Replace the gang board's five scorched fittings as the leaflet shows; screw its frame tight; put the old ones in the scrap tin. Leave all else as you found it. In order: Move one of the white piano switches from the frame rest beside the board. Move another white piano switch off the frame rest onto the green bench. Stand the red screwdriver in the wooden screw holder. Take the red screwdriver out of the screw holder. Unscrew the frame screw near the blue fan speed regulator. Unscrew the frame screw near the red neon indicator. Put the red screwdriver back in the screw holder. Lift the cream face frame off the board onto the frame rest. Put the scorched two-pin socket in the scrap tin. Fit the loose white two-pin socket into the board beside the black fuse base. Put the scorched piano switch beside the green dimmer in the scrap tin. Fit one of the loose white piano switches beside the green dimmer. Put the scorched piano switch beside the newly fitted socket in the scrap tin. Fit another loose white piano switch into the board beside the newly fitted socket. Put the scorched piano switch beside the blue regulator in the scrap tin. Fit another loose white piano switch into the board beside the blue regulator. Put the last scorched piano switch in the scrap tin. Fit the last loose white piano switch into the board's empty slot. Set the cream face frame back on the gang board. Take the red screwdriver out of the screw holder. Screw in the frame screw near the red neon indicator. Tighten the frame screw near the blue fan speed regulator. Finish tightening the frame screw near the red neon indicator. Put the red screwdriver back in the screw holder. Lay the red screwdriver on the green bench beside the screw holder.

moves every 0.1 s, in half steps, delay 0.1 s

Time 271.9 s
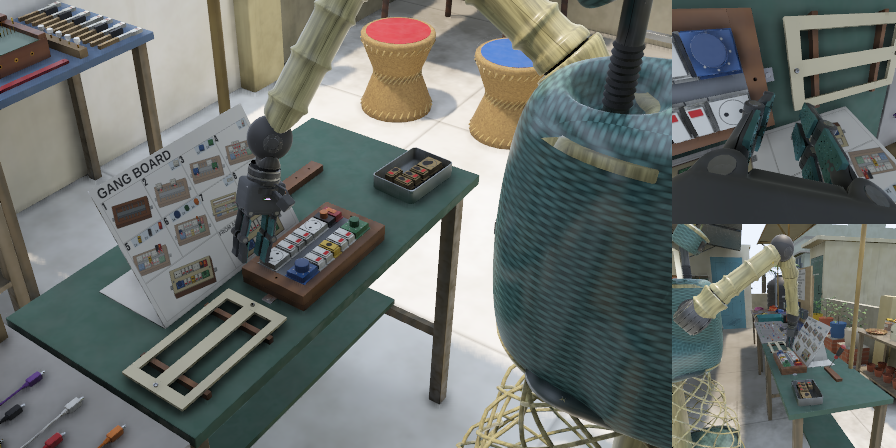C536 R456749582480594473418469451036e535600632

R468502465522436511500
R469504464520436509500
R470504466520436507500
R469502468518436505500e473530490
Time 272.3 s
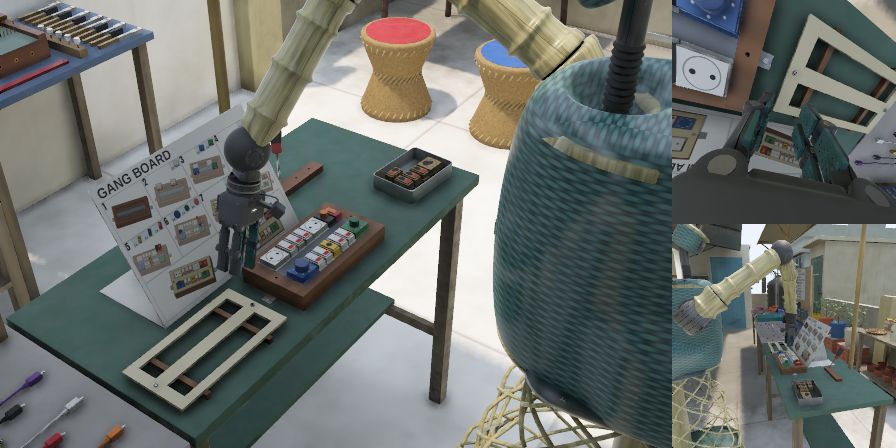C536 R449750574485597480454476415036e529604626

R469502468518434505500e473534493
R470504466517434504500e473536490
R470504466515434503500e471538489
R468502465515434503500e471540489
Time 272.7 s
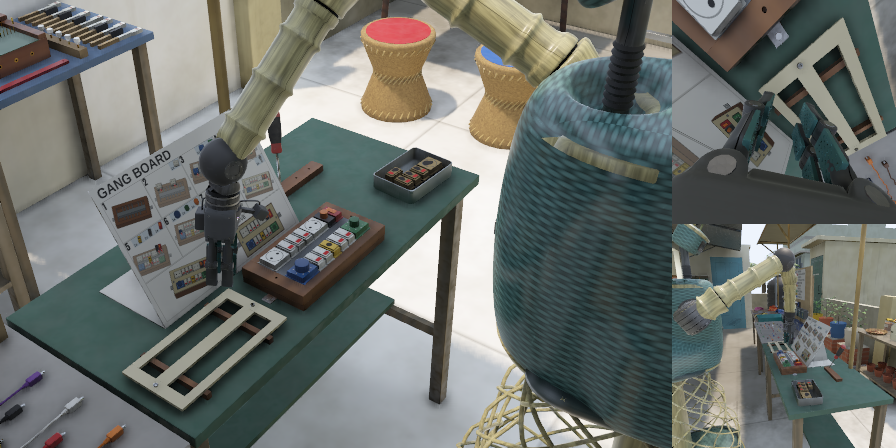C536 R442750567491599487502487401036e523611624

R470504466514434500500
R470504466513434499500
R470506466511432498500
R470510466512434496500
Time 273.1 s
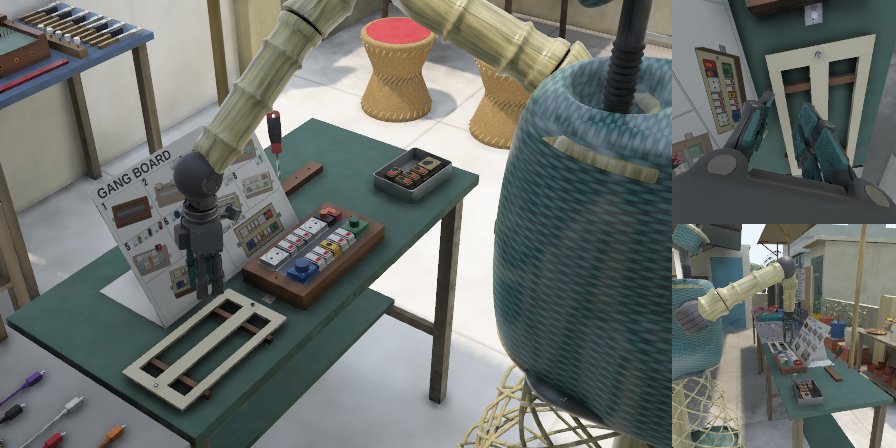C536 R435751560496600494550497414036e516620621

R472516470511440495500e470548476
R481526479507458497500e476544486
R491536489503478500500
R498524496
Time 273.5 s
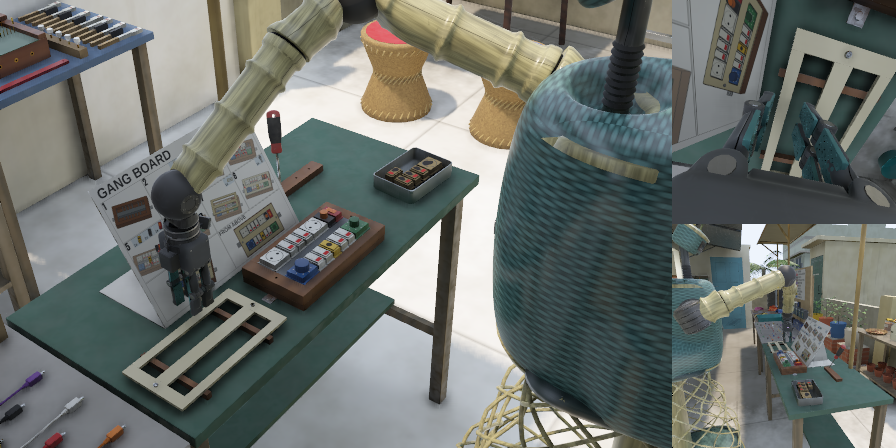C536 R430756554500600500579500439036e510630616

hold
R500498500
hold
hold
hold
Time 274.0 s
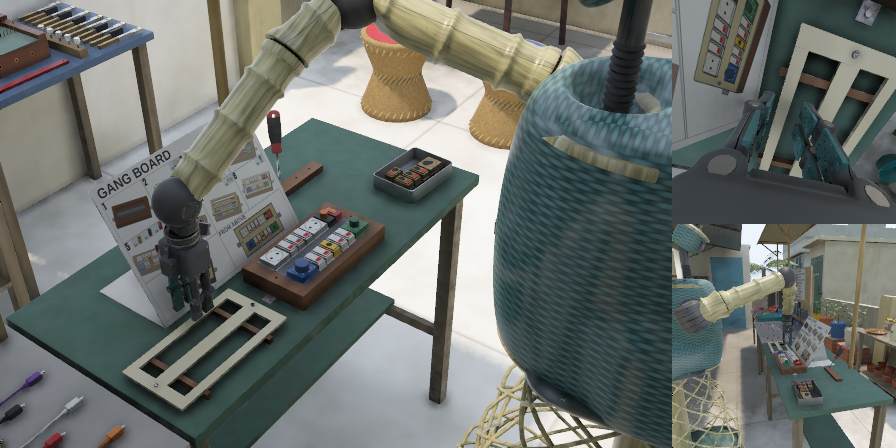C536 R430758554500600500580500440036e509633615

R500514503
R500530503
R500538503
R500534500
